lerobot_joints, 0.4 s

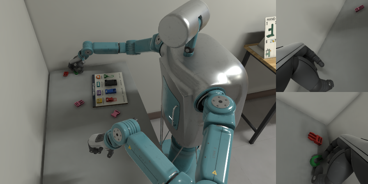R joints 41 54 -17 71 38 -61 30, 580 -574 5, 0 0 -100, 85 -53 0, 12, tips 17 27 106, 17 66 108, 6 44 74. L joints 93 59 -79 125 66 -65 39, 498 178 153, 0 0 -100, -86 51 0, 25, tips 15 -19 124, 15 -75 126, 7 -43 74. Torso joints 210. Base. Camera 488 613 852, -21 -71 -67, -97 26 2
{"right_j1.pos": 40.6, "right_j2.pos": 53.8, "right_j3.pos": -16.5, "right_j4.pos": 70.9, "right_j5.pos": 37.5, "right_j6.pos": -60.6, "right_j7.pos": 29.9, "right_grip.pos": 13, "right_thumb_x.pos": 16.9, "right_thumb_y.pos": 27.5, "right_thumb_z.pos": 106.3, "right_index_x.pos": 17.4, "right_index_y.pos": 66.3, "right_index_z.pos": 107.6, "right_middle_x.pos": 6.3, "right_middle_y.pos": 43.5, "right_middle_z.pos": 74.1, "left_j1.pos": 93.1, "left_j2.pos": 59.2, "left_j3.pos": -78.9, "left_j4.pos": 125.1, "left_j5.pos": 65.8, "left_j6.pos": -65.2, "left_j7.pos": 38.9, "left_grip.pos": 26, "left_thumb_x.pos": 14.7, "left_thumb_y.pos": -18.8, "left_thumb_z.pos": 124.1, "left_index_x.pos": 14.6, "left_index_y.pos": -74.9, "left_index_z.pos": 125.6, "left_middle_x.pos": 6.5, "left_middle_y.pos": -43.3, "left_middle_z.pos": 73.8, "t1.pos": 210.4, "forward.pos": 0.0, "left.pos": 0.0, "turn_left.pos": 0.0}

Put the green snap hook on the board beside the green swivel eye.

{"right_j1.pos": 38.6, "right_j2.pos": 52.8, "right_j3.pos": -16.9, "right_j4.pos": 77.3, "right_j5.pos": 34.1, "right_j6.pos": -63.9, "right_j7.pos": 35.7, "right_grip.pos": 13, "right_thumb_x.pos": 16.9, "right_thumb_y.pos": 27.2, "right_thumb_z.pos": 106.4, "right_index_x.pos": 16.9, "right_index_y.pos": 66.2, "right_index_z.pos": 107.6, "right_middle_x.pos": 6.3, "right_middle_y.pos": 43.5, "right_middle_z.pos": 74.3, "left_j1.pos": 93.2, "left_j2.pos": 59.1, "left_j3.pos": -78.9, "left_j4.pos": 125.1, "left_j5.pos": 65.9, "left_j6.pos": -65.2, "left_j7.pos": 38.9, "left_grip.pos": 26, "left_thumb_x.pos": 14.8, "left_thumb_y.pos": -18.5, "left_thumb_z.pos": 124.1, "left_index_x.pos": 14.5, "left_index_y.pos": -74.8, "left_index_z.pos": 125.6, "left_middle_x.pos": 6.5, "left_middle_y.pos": -43.7, "left_middle_z.pos": 73.2, "t1.pos": 210.3, "forward.pos": -0.1, "left.pos": 0.0, "turn_left.pos": 0.0}
